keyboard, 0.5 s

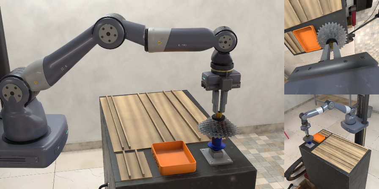R 239 446 1020, 0 100 0, 98 0 22, 13. Base. Camera 624, -1 36 93, 100 1 0

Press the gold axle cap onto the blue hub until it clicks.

> d1 r10 w1 x1
